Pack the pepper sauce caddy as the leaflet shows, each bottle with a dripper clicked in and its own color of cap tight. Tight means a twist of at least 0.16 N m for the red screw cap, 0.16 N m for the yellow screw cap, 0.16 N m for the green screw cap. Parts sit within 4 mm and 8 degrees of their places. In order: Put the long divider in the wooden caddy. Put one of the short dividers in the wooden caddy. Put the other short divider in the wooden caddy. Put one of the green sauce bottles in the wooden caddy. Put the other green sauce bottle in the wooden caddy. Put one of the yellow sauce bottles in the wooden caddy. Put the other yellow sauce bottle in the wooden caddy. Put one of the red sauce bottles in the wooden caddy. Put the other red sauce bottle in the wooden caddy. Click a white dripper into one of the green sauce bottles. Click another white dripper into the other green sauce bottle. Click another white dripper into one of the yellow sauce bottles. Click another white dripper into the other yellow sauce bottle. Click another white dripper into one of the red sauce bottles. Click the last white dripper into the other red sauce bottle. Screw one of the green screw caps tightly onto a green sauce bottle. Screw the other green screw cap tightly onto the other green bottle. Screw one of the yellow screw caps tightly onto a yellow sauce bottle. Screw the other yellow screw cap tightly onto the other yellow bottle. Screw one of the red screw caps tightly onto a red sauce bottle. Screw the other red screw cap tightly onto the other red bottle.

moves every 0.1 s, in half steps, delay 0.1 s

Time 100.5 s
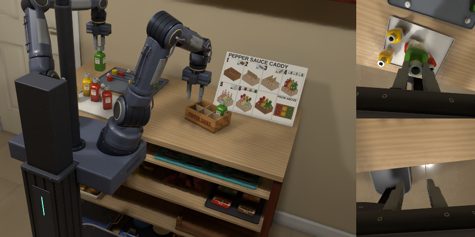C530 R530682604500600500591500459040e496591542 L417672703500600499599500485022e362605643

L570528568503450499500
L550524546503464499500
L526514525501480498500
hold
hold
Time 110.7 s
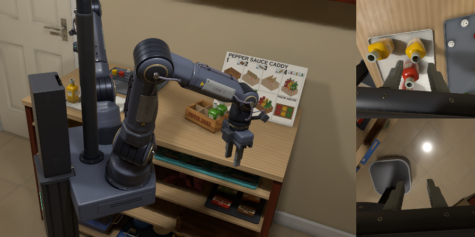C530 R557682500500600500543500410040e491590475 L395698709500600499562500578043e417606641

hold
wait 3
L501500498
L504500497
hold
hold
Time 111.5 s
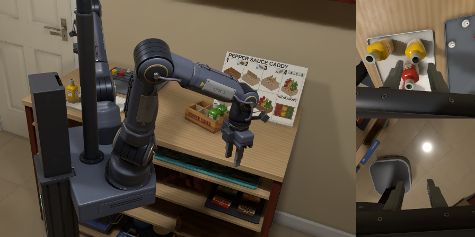C530 R557682500500600500543500410040e491590475 L395699709500600500562500578043e417607642

hold
L500516496
L503534495
L503546495
L502544496
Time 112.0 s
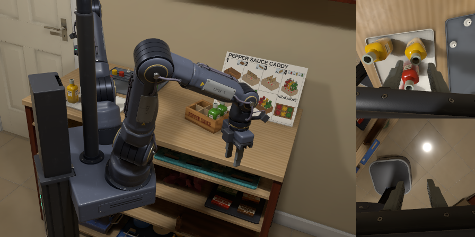C530 R557682500500600500543500410040e491590475 L396703708500600500562500578043e417607643

L499542497
L499536497
L499520497
L499506497
hold
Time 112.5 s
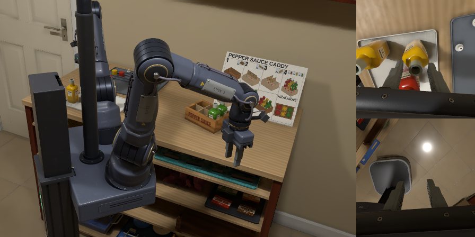C530 R557682500500600500543500410040e491590475 L396713708500600499562501578043e416611646

L499498497501500498460
L501498498501500498460
L501498498500500500460
L500498500500500500461
L498498499
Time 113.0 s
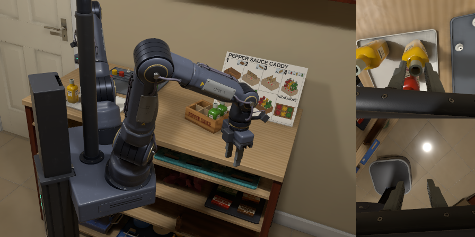C530 R557682500500600500543500410040e491590475 L396713708500600500562500578025e416611646

hold
hold
hold
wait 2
L499468497
L499432497
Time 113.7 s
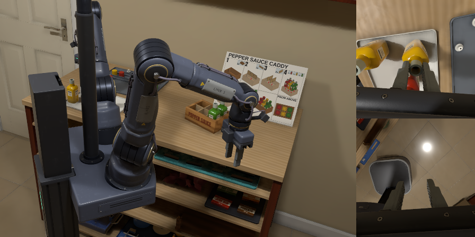C530 R557682500500600500543500410040e491590475 L396712708501600500562500578022e416611646

L504392500
L517378502500504500500
L556396513500522500500
L596430523500542500500
L625466529500552500500e517498502
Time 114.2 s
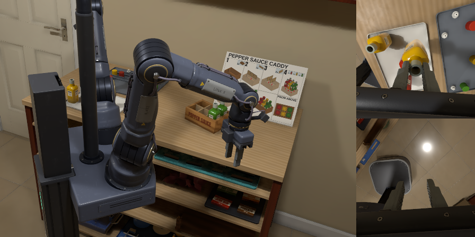C530 R557682500500600500543500410040e491590475 L404688710501600500570500571022e419604639

L632484528500554500500e516506513
L636490526500556500500
L637490519501556498500
L641490510501554498500
L639490502501552498500
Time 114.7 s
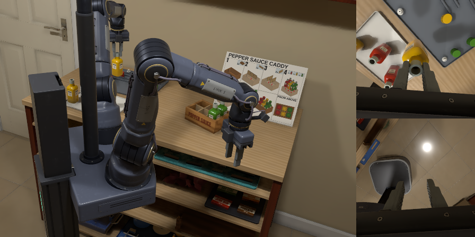C530 R557682500500600500543500410040e491590475 L438684717500600499595500530022e425605642

L639492493501554498500
L634492489501554498500
L637490479501554498500
L634490473500552500500
L635490462501552498500
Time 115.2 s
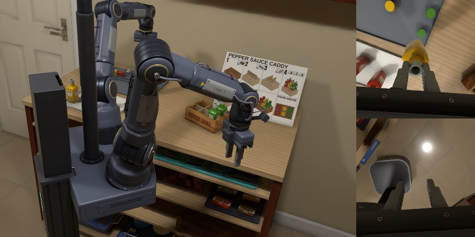C530 R557682500500600500543500410040e491590475 L474682715500600500598500483022e435609647

L633490457501552498500
L628490449501552498500
L624490443500550500500e556522509
L624490436500550500500e558522505
L623490429500552500500
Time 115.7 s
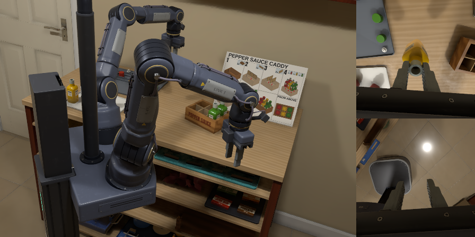C530 R557682500500600500543500410040e491591474 L508681703500600500580500441022e449613650

L618492421501552498500
L613492417501552498500
L604490412500550500500
L600490408500548500500
L600492403501548498500
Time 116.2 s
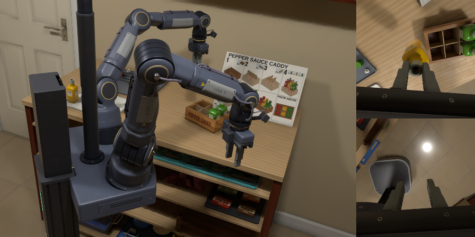C530 R557682500500600500543500410040e491591474 L537679682500600500545500411022e465617647

L593492409501546498500
L576492424500538500500
L553494446498528499500
L527496469
L506498489500504500500
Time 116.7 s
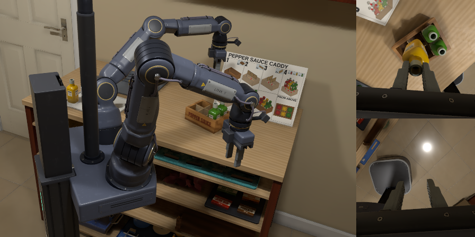C530 R557682500500600500543500410040e491591474 L557678663500600500513500401022e481622640

hold
L497498501
hold
L498502499
L496526498
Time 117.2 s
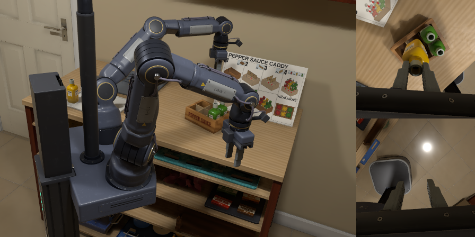C530 R557682500500600500543500410040e491591474 L558678663500600500513500401022e482622640

L496554500e496516516
L496574500e498522521
L498580499
L498570499
L498548499
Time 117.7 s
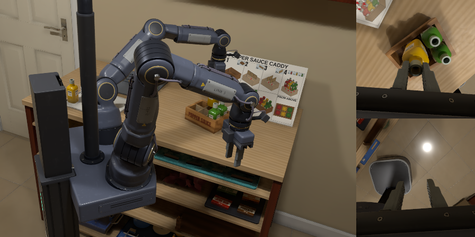C530 R557682500500600500543500410040e491591474 L558694663500600500513500401022e482626643

L496522500
hold
hold
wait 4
L496498498
hold
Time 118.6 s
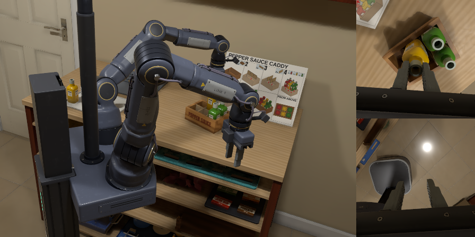C530 R557682500500600500543500410040e491591474 L557699663500600500513500401022e482627644

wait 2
L498516499
L498536499
L498548499
L498542499
L498532499
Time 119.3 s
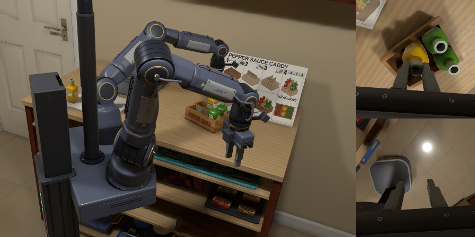C530 R557682500500600500543500410040e491591474 L557706663500600500513500401022e483629645

L498520499
hold
hold
L497502501500500500518
hold
hold
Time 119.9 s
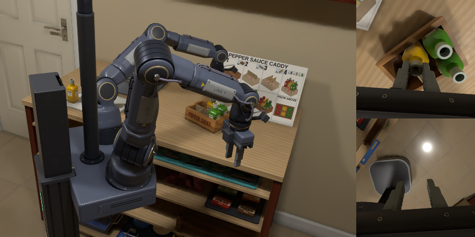C530 R557682500500600500543500410040e491591474 L557711663500600500513500401022e483631646

hold
hold
hold
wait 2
L496468498
L487442502500496500500
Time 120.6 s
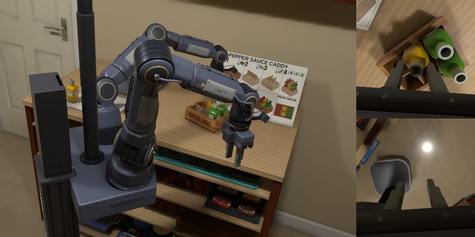C530 R557682500500600500543500410040e491591474 L557711663500600500513500401040e483631646

L450440514501484498500
L407460531500472500500
L377476542500464500500
L372486542500462500500e401448512
L369492540500460500500
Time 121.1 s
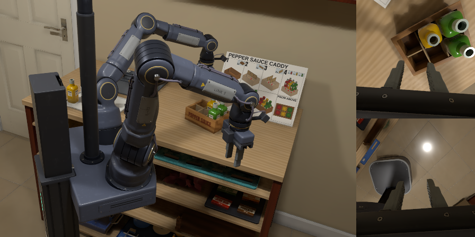C530 R557682500500600500543500410040e491591474 L542700668500600500529500404040e469619647

L370492538499462502500
L369492535499462502500
L370490534500462500500
L366490532500462500500
L368490528499462502503
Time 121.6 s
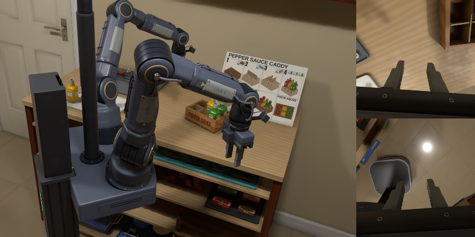C530 R557682500500600500543500410040e491591474 L508698678500600501560500420040e445607644

L364492526499460502500
L366492523500462500500
L368492519500462500500
L364490519500462500500
L368490515500462500500
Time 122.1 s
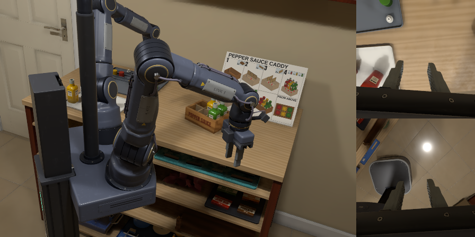C530 R557682500500600500543500410040e491591475 L474696685500600500584500446043e430598633

L367492512500462500500
L367492509500462500500
L366492507499462502500
L362490505499460502500
L364492506500460500500
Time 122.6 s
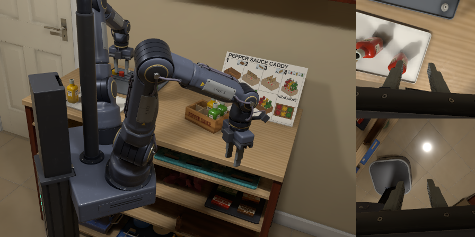C530 R557682500500600500543500410040e491591475 L440695688500600500597500477043e423594624

L364492501500460500500
L368492499500460500500
L366490498500460500500
L365492495499460502500
L370496493499460502500
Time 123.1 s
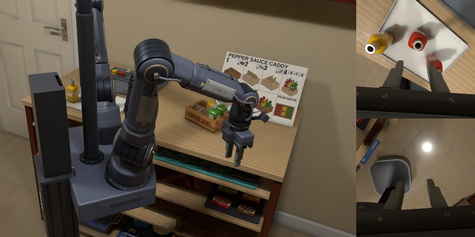C530 R557682500500600500543500410040e491591475 L405692689501600500599499513043e422594623

L381504494500462500500e477520531
L421526495502474501500
L462544496
L494536499
hold
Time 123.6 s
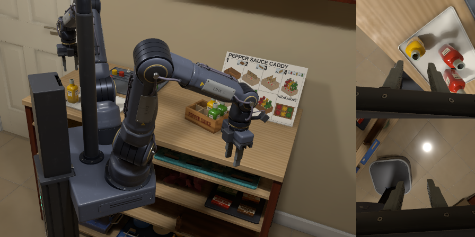C530 R557682500500600500543500410040e491591475 L381697688501600500592499538043e417599631

hold
L499498497
L499502497
L500518496
L501534494
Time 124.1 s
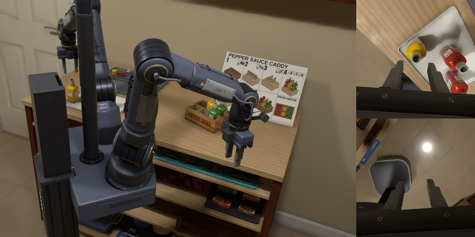C530 R557682500500600500543500410040e491591475 L381699688500600500592500538043e417599631

L501544494
L500546496
L502544496
L501536498
L501520498
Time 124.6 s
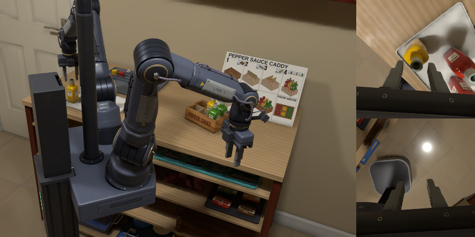C530 R557682500500600500543500410040e491591475 L381710687500600500592500538043e415603636

hold
hold
L499498497500500500460
L498498499500500500460
L498498499500500500460
L499498497500500500461
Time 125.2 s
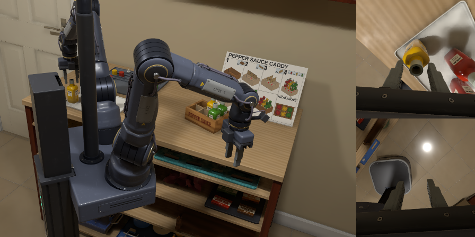C530 R557682500500600500543500410040e491591475 L381712687500600500592500538039e415604637

hold
hold
hold
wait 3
L500470500
L500436500
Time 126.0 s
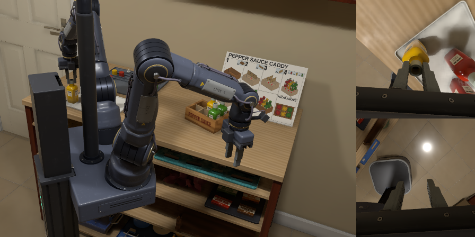C530 R557682500500600500543500410040e491591475 L381712687500600500592500538022e415603637

L498398499
L502376496
L518368500500504500500
L539374502500512500500
L575396508500526500500
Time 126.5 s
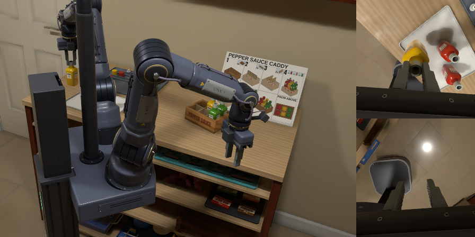C530 R557682500500600500543500410040e491591475 L383684687500600500593500536022e419596626

L603422511500538500500
L622440512500544500500
L628448510501544498500
L631454508501544498500
L633458504501544498500
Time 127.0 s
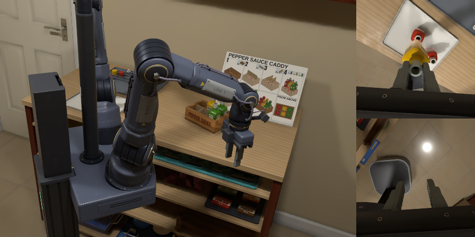C530 R557682500500600500543500410040e491591475 L411667690500600500600500503022e422591615

L633468500500544500500
L631474496498542499500
L632482490499542497500
L632488485501542498500
L635492480500544500500
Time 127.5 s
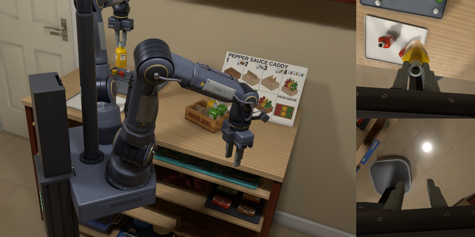C530 R557682500500600500543500410040e491591475 L446660689500600500594500465022e422591615

L635494478500544500500
L633498475501542498500
L629500468499542497500e522520548
L629502464499542497500
L629506461500542500500
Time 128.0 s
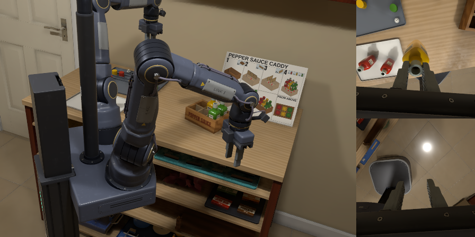C530 R557682500500600500543500410040e491591475 L481660683500600500573500432022e426594625

L627510456500542500500
L625516450501544498500
L623524447499544497500
L616528446501540498500
L614534442500540500500
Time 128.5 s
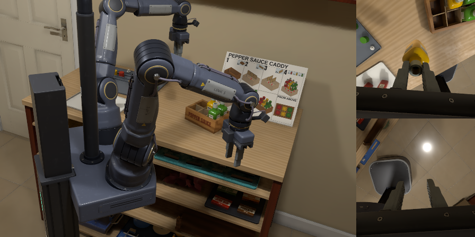C530 R557682500500600500543500410040e491591474 L514664671500600500543500410022e440602638

L615538436500542500500
L609542437498540499500
L603540441499538497500e587546514
L581532452501530498500
L557522464501522498500
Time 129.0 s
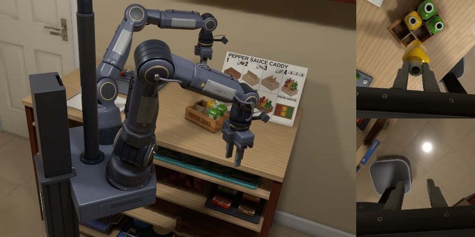C530 R557682500500600500543500410040e491591474 L542675656500600500509500400022e463612643

L531510480
hold
L498498499500500500500
hold
L496502500
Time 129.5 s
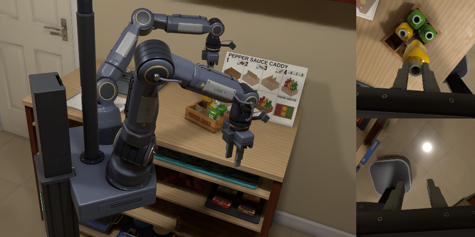C530 R557682500500600500543500410040e491591474 L548677652500600500501500400022e470616643

L497526501501500498500
L497554501
L498576499
L498582499
L498568499
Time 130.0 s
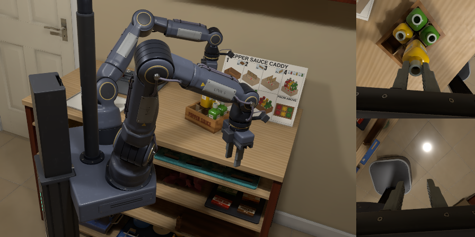C530 R557682500500600500543500410040e491591474 L548690653501600500501500400022e470618645

L498548499
L498522499
L497506501
hold
hold
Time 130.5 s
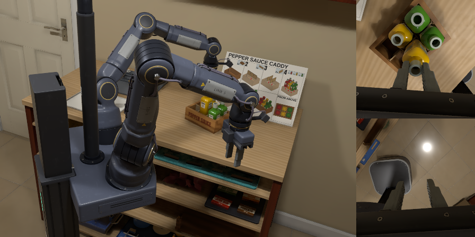C530 R557682500500600500543500410040e491591474 L548699653501600500501500400022e472621646

L496518498e503512508
L496538498e505518512
L498546499e510520512
L500540500e510516507
L498532499e509514505
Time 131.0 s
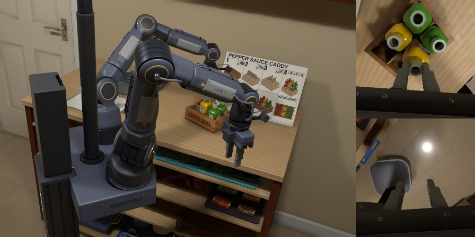C530 R557682500500600500543500410040e491591474 L548706653501600500501500400022e473623648

L496522498e505510503
L498508499e504506502
Le502502501
hold
hold
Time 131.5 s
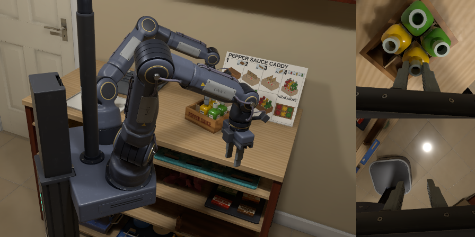C530 R557682500500600500543500410040e491591474 L548710653501600500502500400022e474625649

L498502499501500498518
hold
hold
hold
hold
